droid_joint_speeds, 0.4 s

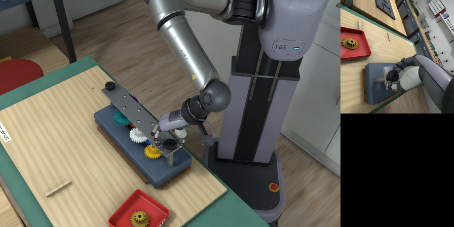R joints 134 49 33 108 -95 -91 139, 456 -307 1009, 0 0 -100, -5 -100 0, 34, tips 12 16 105, 20 63 106, 5 62 105, -8 36 48. Torso joints 816. Base. Camera 1011 -240 1730, -67 -8 -74, -13 99 1

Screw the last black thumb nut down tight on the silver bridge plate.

[0.72, 0.90, -0.49, 0.53, -0.86, 0.77, -1.91, 0.55, 0.002, -0.001, 0.000, 0.000, -0.002, -0.002, 0.000, 0.000, 0.000, 0.000, -0.003, 0.010, -0.003, 0.000, 0.000, 0.000]
